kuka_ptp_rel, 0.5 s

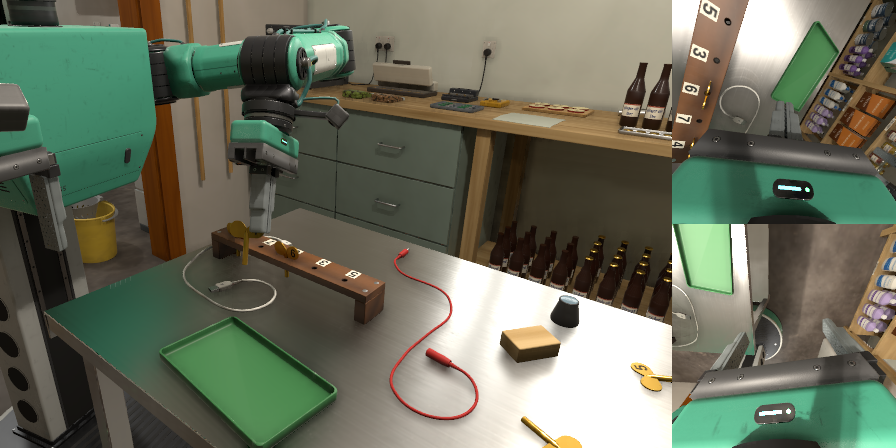R joints 129 74 -113 118 -74 98 -137, 460 -393 183, 0 0 -100, 0 -100 0, 110. L joints 99 13 -91 94 95 -65 86, 567 -131 141, 12 -41 -90, 5 -91 42, 1. Torso joints 552. Camera 870 -616 382, -35 85 -39, 92 39 3

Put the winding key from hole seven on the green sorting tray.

L: PTP_REL {A1 -5.67, A2 -3.43, A3 -1.71, A4 -2.56, A5 -16.44, A6 16.76, A7 19.29}
L: GRIP(0.0)
